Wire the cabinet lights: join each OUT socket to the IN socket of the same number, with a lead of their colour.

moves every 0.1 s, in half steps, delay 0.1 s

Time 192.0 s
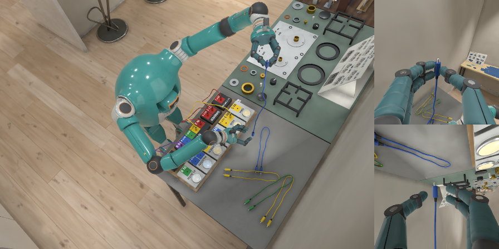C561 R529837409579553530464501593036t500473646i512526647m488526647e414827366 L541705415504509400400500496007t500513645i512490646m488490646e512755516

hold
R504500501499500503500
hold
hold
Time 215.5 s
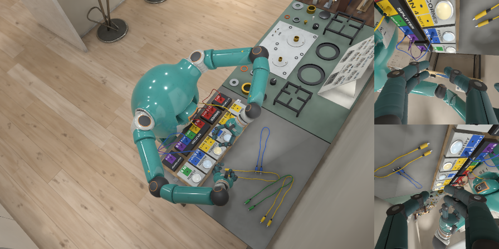C561 R502821358512568572411475539028t500476646i512522646m488521646e426807334 L493822394430565470553519417028t500523645i512478646m488478646e548776485

R544526454473512515500 Lm500490500
R558538439466516517500 Lm500492500
R565544435462518518500
R565552435458520520500
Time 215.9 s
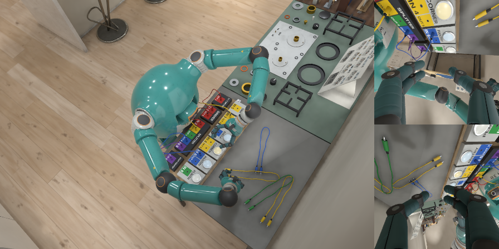C561 R511827348510581558417474550028t500476646i512522646m488521646e437802338 L493822394430565470553519417048t500533645i512468647m488469646e548776485

R557564442454522519500
R546580454450524516500
R532594469452524513500e519518513
R521596481457522511500
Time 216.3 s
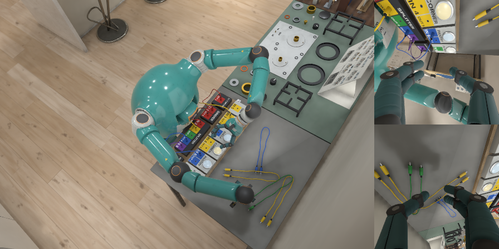C561 R523842335504596528430483569028t500476646i512522646m488521646e451798347 L493822394430565470553519417050t500534645i512467647m488467646e548776485

R512578490466516506500
R507558496476510503500
R503530497488506502500
hold
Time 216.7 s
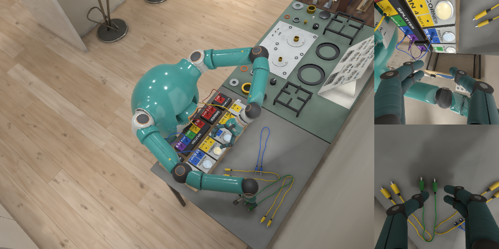C561 R526859332500600502440499580028t500476646i512522646m488521646e452804348 L493822394430565470553519417050t500534645i512467647m488467646e548776485

R500500500
hold
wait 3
R502520499498500501500t500502499
R506540500t500506498i500497499m500497499
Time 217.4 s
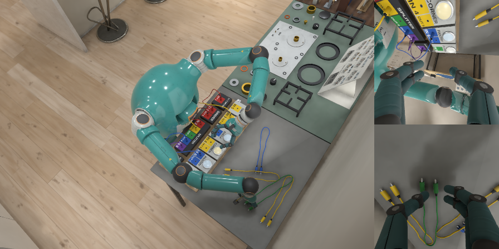C561 R526862332500600500441500581028t500477646i512522646m488521646e453805349 L493822394430565470553519417050t500534645i512467647m488467646e547776485

R504542501t500504500i500497500m500498500
R504530501t500503500i500498500m500498500
R500526500t500508497i500493498m500493498
R500522500t500501500i500499500m500499500
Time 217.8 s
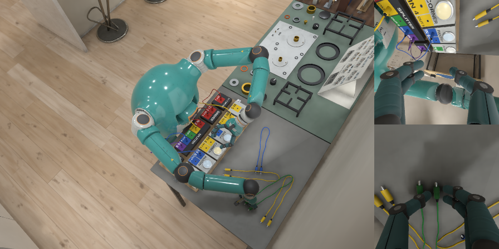C561 R527869332500600500441500581021t500481645i512520646m488519646e454809350 L493822394430565470553519417050t500534645i512467647m488467646e548776485

R500512500t500506498i500495499m500496499
R500504500t500495502i500502501m500502501
Ri500502502m500503502
Rt500495502i500503502
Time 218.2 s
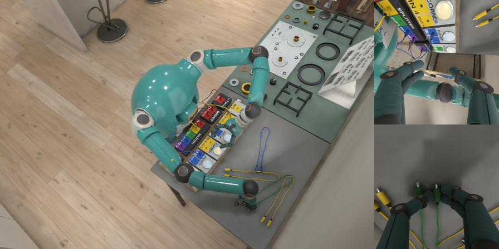C561 R527871332500600500441500581015t500484644i512516645m488516645e454810350 L493822394430565470553519417050t500534645i512467647m488467646e547776485

Rt500496501m500503502
Rt500497501i500503501m500504502
Rt500498501i500502501m500502502
Rt500504501i500496501m500497501
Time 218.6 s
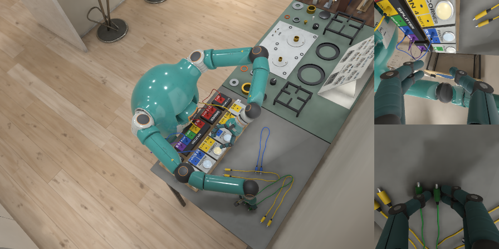C561 R527871332500600500441500581019t500481645i512517646m488517646e454810350 L493822394430565470553519417050t500534645i512467647m488467646e548776485

Ri500496500m500496500
Rt500506500i500495500m500495500
Rt500506500i500494500m500495500
Rt500506499i500495500m500495500
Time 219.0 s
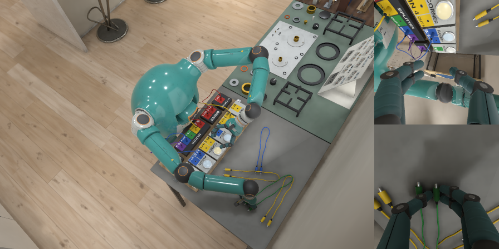C561 R527871332500600499441501581012t500484646i512513647m488513647e454810350 L493822394430565470553519417050t500534645i512467647m488467646e548776485

Rt500504499i500494500m500495500
Rt500504498i500498499m500498499
Rt500508497i500496498m500496498
Rt500511495i500494497m500494497
hold
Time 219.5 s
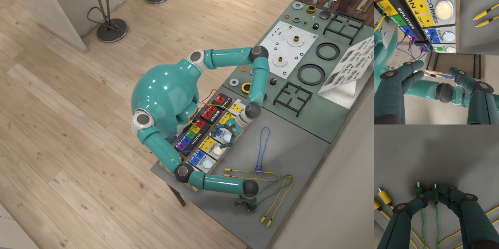C561 R527871332500600499441501581008t500485646i512511647m488511647e454810350 L493822394430565470553519417050t500534645i512467647m488467646e548776485

Rt500510496
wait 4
R498486501t500511496i500492497m500493497 Lt500505500i500495500m500495500
R499460503501504497500t500517493i500488495m500488495 Lt500510500i500490500m500490500
R501426502505528488500t500518492i500487494
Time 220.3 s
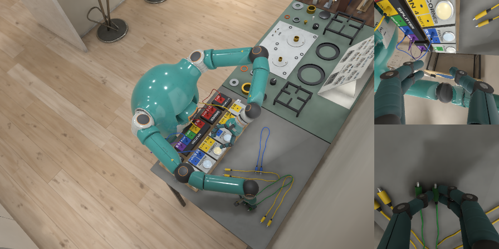C561 R527870332500600500441500581007t500486645i512511647m488511646e454810350 L493822394430565470553519417052t500535645i512466647m488466646e548776485

R499406503508552479500m500487494e454460462
R497392503513566475500
R497382505516572472500
R499378504523574472500
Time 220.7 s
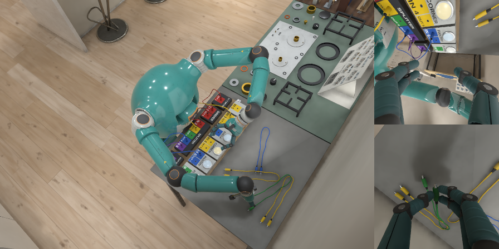C561 R527850333514599503471501596006t500487645i512510647m488510646e445802343 L493822394430565470553519417069t500544645i512458647m488458646e548776485

R500380506527574473500
R502382506532572475500e466462486
R502380506536570474500e467462488
R500380506540568475500e470466491
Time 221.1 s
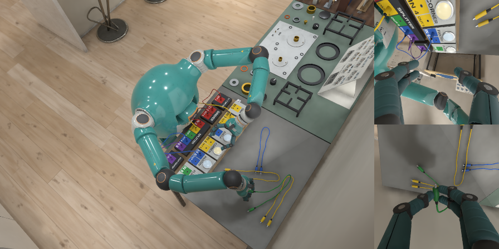C561 R528823334537593508524482595006t500487645i512510647m488510646e436794338 L493822394430565470553519417069t500544645i512458647m488458646e548776485

R501380508543568476500e475468495
R501382508548564479500e480468498
R503386510552560477500e485470499
R502382508554560479500e488470502
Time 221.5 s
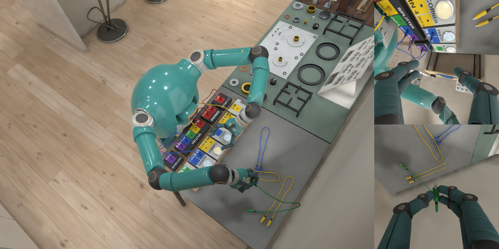C561 R528796336557581513559448562006t500487645i512510647m488510646e430786336 L493822394430565470553519417069t500544645i512458647m488458646e548776485

R503378510557556480500e494466506
R504382511561552481500e496468508
R506384511565550479500e496468508 L504502501500498500500
R507384515567546481500 L523506499499488498500
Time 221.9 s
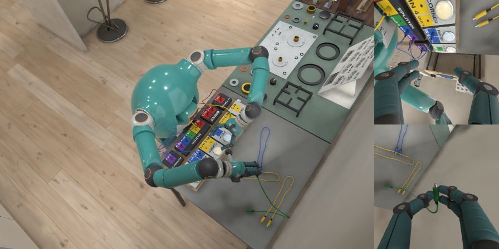C561 R529769338574565517565424506006t500487645i512510647m488510646e428779338 L493822394430565470553519417069t500544645i512457647m488458646e548776485

R508382518569542480500 L545510496496476495500
R512386524572538481500 L576520495491460492500
R512388525572534483500 L600526491488448489500
R514388529574528483500 L615530491487442492500
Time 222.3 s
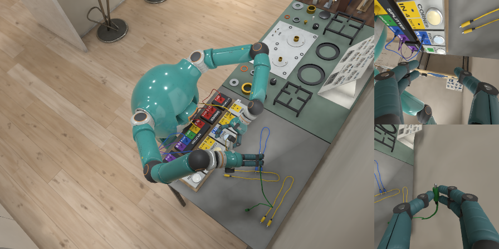C561 R531743342588544519547430447006t500487645i512510647m488510646e429772340 L503824393439566456568514428069t500544645i512457647m488458646e549775493

R515388533576524482500e513462521 L617530490485440492500
R517390534577520484500 L614530489484440495500
R517394534575516485500 L608526489482444495500
R515420529562512489500 L586524492484456497500
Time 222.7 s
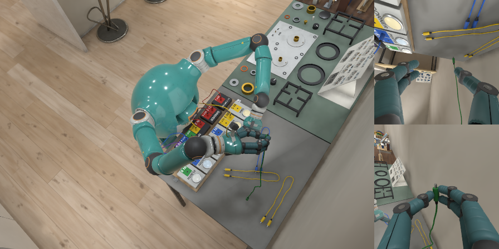C561 R534718349595522521528468409006t500487645i512510647m488510646e433764346 L529831390469562428593503463069t500544645i512457647m488458646e549774505

R510442520543506490500 L559516494487468498500
R505468509523504495500 L530508497
R501492502508502498500
L502500499500498500500
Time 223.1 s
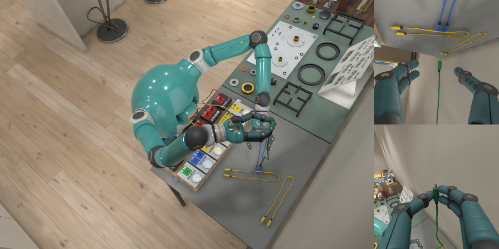C561 R537704353597509521521500402006t500487645i512510647m488510646e437759350 L543834389489554417599500486069t500544645i512457647m488458646e548771505

hold
R499500498
hold
hold
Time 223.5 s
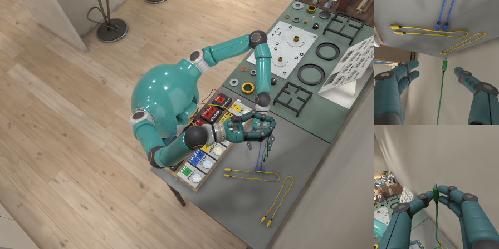C561 R537704354597508521521500402006t500487645i512510647m488510646e436760350 L543834389489554417599500487069t500544645i512457647m488458646e548770505

hold
hold
hold
hold
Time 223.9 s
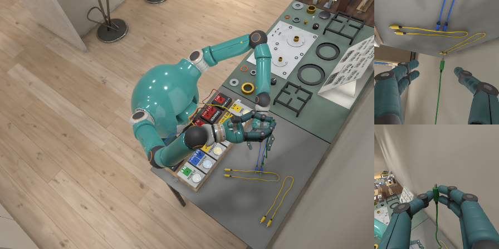C561 R537704354597508521521500402006t500487645i512510647m488510646e436760350 L543834389489554417599500487069t500544645i512457647m488458646e548770505

hold
hold
Rt500516493i500486494
hold
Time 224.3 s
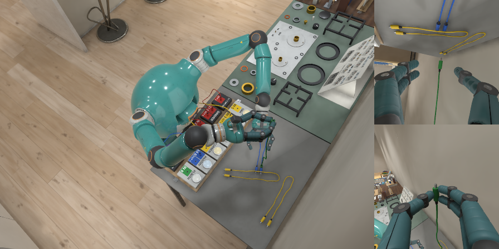C561 R537704354597508521521500402006t500487645i512510647m488510646e436760350 L543834389489554417599500487069t500544645i512457647m488458646e548770505

hold
hold
hold
hold
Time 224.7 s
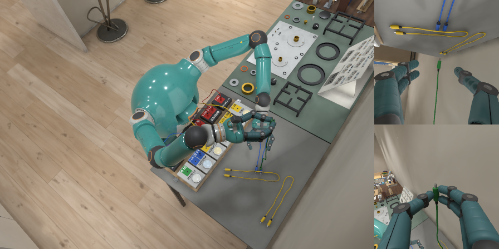C561 R537704354597508521521500402006t500487645i512510647m488510646e436760350 L543834389489554417599500487069t500544645i512457647m488458646e548770505

hold
hold
hold
hold
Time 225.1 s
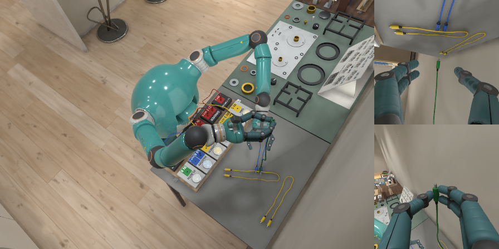C561 R537704354597508521521500402006t500487645i512510647m488510646e436760350 L543834389489554417599500487069t500544645i512457647m488458646e548770505

hold
hold
hold
hold
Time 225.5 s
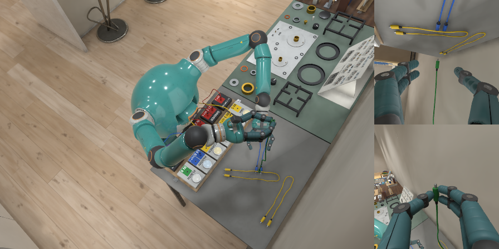C561 R537704354597508521521500402006t500487645i512510647m488510646e436760350 L543834389489554417599500487069t500544645i512457647m488458646e548770505

hold
hold
hold
L497504478501500497500t500498500i500502500m500502500
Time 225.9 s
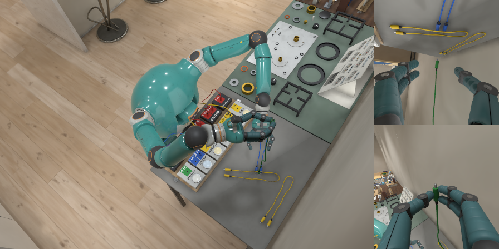C561 R537704354597508521521500402006t500487645i512510647m488510646e436760350 L543834389489554417599500487069t500544645i512457647m488458646e548770505

L494508454505500494500t500490500i500510500m500510500
L491514432508500493500t500488500i500512500m500512500
L492516416508500491500t500488500i500512500m500512500
L493514427506500492500t500498500i500502500m500501500
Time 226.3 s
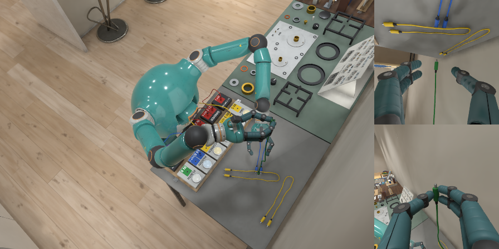C561 R537704354597508521521500402006t500487645i512510647m488510646e436760350 L542836380491557419599497487054t500536645i512465647m488465646e546767493

L494510447505500494500t500493499i500506499m500506499
L496504474503500497500t500498500i500501500m500501500
L499502492t500493499i500505499m500505499
Lt500498500i500502500m500502500
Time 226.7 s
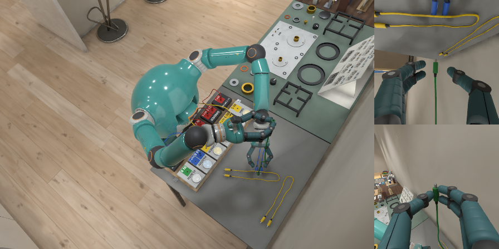C561 R537704353597508521521500402006t500487645i512510647m488510646e436760350 L541839368493561421599494486041t500529645i512471646m488471646e542766480

Lt500496500i500504500m500503500
Lt500490498i500508499m500508499
Lt500498500i500501500m500501500
Lt500504501i500498501m500499501
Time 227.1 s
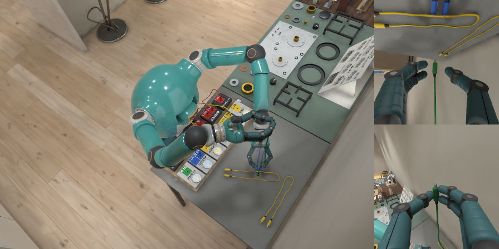C561 R537704354597508521521500402006t500487645i512510647m488510646e436760350 L541839367493561421599493486031t500523645i512476646m488475646e542766479

hold
hold
hold
hold
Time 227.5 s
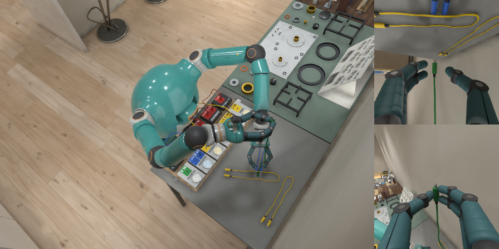C561 R537704354597508521521500402006t500487645i512510647m488510646e436760350 L541839367493561421599493486035t500526645i512474647m488474647e542766479

hold
hold
hold
L495502483496500501500t500495500i500505500m500505500
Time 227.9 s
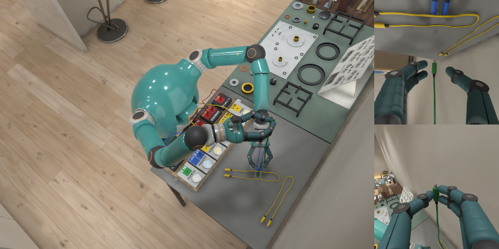C561 R537704354597508521521500402006t500487645i512510647m488510646e436760350 L541839367493561421599493486036t500527645i512474647m488474647e542766479

L488504464495500504500t500496499i500504499m500503499
L487506454t500497500i500503500m500503500
L492504454t500496499i500504499m500503499
L493502473498498501500t500490497i500508498m500508498
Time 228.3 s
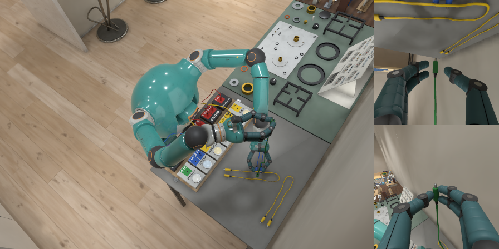C561 R537704354597509521521500402006t500487645i512510647m488510646e436760350 L539839361492559420599495487029t500523645i512478646m488478646e542770474

L498500492t500498500i500502500m500502500
Lt500494498i500506499m500505499
Lt500505502i500497501m500497501
hold
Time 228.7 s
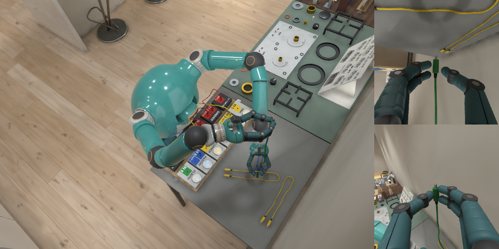C561 R537704354597508521521500402006t500487645i512510647m488510646e436760350 L538839357493558419599495487018t500517644i512483646m488482646e540770471

Lt500505502
hold
L500500500
L499500498t500496500i500504500m500503500
L498502492500502500500t500495500m500504500
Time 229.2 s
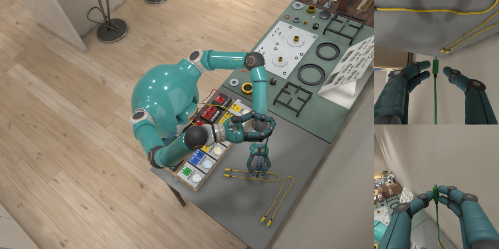C561 R537704354597508521521500402006t500487645i512510647m488510646e436760350 L538840357493558419599495487025t500521646i512480646m488480646e540770471

L496502489498502501500t500495500i500505500
Lt500495500i500505500m500504500
L499500498t500495500i500504500m500504500
Lt500495500i500505500m500504500
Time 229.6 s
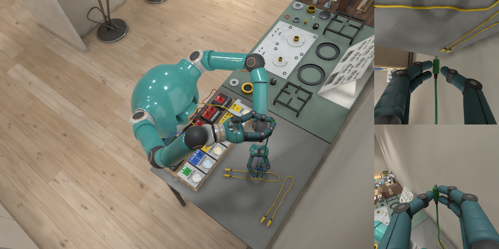C561 R537704353597509521521500402006t500487645i512510647m488510646e436760350 L538840356492558419599495487014t500516646i512485646m488484646e541772471

Lt500495500i500505500m500504500
Lt500499500i500502500m500504500
Lt500499499m500499500
Lt500492496i500506497m500504498
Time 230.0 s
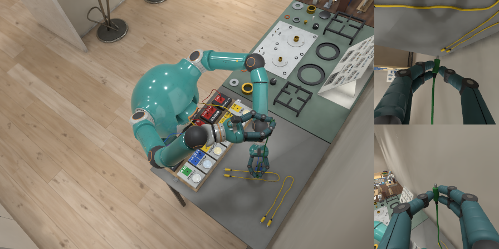C561 R537704354597508521521500402006t500487645i512510647m488510646e436760350 L538840356492557419599495487008t500513646i512488647m488487647e541772470

Lt500485493i500510495m500508496
Lt500482492i500514494m500513495
hold
hold
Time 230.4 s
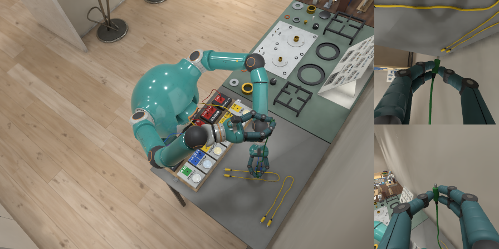C561 R537704354597508521521500402006t500487645i512510647m488510646e436760350 L538840356492557419599495487004t500510645i512489646m488488646e541772470

Lt500485493
R500504500498500501500 L500496500
R494522500485498500500 L502482508498504494500
R485544499468496500500 L505460515494506489500
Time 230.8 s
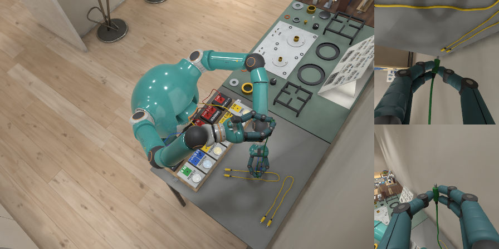C561 R537705354597509521521498402006t500487645i512510647m488510646e436760350 L538839356492557419599495486004t500509645i512489646m488488646e541772471

R474576498446490496500 L508428527491510480500
R464602499429486495500e449568445 L512404536489516472500
R460618500421482496500e437570449 L513392542486518469500
R463622503417480495500 L513388542485518467500
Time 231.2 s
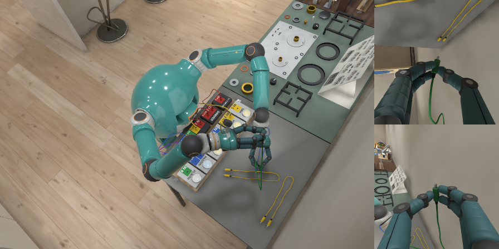C561 R530723353596515523527456414006t500487645i512510647m488510646e429771341 L540822363494553415595477478003t500509645i512490646m488488646e541764480

R467624508414478494500 L511382541487516464500
R470626512415476496500 L508386539487516464500
R472624517414472494500 L505382534487516464500
R478624522414468494500 L506382532487514464500
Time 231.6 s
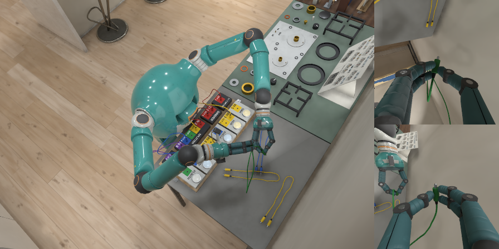C561 R523751355593525525533413464006t500487645i512510647m488510646e416786333 L543796371496545411581450471003t500509645i512490646m488488646e541757496

R481624525416468493500e459548490 L503382529486512462500
R484622530417466491500t500515494i500485493m500486494e462542493 L500380525486512462500
R488622535417462491500 L495378523488512462500
R494620540419460490500 L493380519488510462500
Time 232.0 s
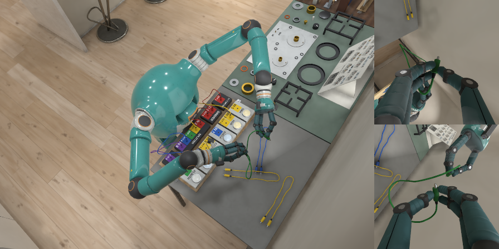C561 R519778361589535528526409531006t500487646i512510646m488510646e406798330 L543769377499536407560426471003t500509645i512490646m488488646e539753506

R497618545421460489500 L492380515488510462500
R501618550424458491500 L492380513488510462500
R504616553426456490500e509532501 L488380510488508462500
R507612554427456489500 L485380507488506462500
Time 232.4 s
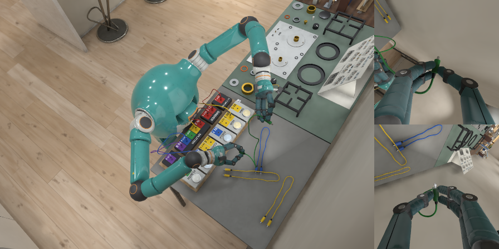C561 R518805371584545531501442581006t500486646i512510646m488510646e404808330 L541743381501528404534409474003t500509645i512490646m488488646e536750509

R509610556429456489500 L482382504488506464500e477470482
R511600553436456489500 L482390502489506466500
R507578542451464490500 L486414502492504473500
R502554527468476493500 L494446500495502483500
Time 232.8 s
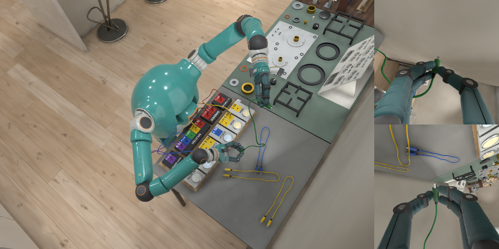C561 R520828384578553532469489594006t500486646i512510646m488509646e409814331 L537717382503519402507402481003t500509645i512490646m488488646e532744505

R502526512484488497500 L496470499497500490500
R501506504
Lt500486493m500513494
L500502500498500501500
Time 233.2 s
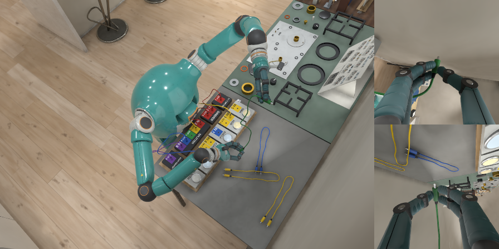C561 R520833386577554532461500592006t500486646i512510646m488509646e411817331 L536712382504518402501402482003t500509645i512490646m488488646e530742502

Rt500517492i500487494m500488494
hold
hold
Rt500509496i500493497m500493497
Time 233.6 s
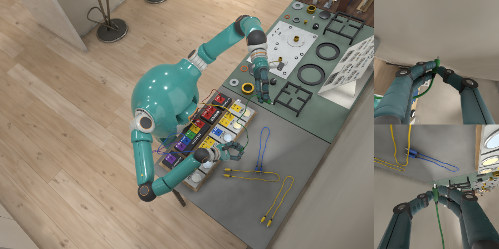C561 R520833386577555532461500592006t500486646i512510646m488510646e411817331 L536712382504517402501401483003t500509645i512490646m488488646e530743503

Rt500501500i500499500m500499500
Rt500499500i500501500m500501500
Rt500498500i500502500m500502500
Rt500497500i500503500m500503500
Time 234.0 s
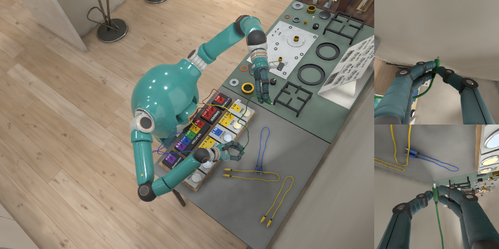C561 R520833386577555532461500592010t500484646i512511647m488511646e411817331 L536712382504517402501401483003t500509645i512490646m488488646e530743503

Rt500494500i500508500m500508500
Rt500489499i500514500m500513500
Rm500512500
hold
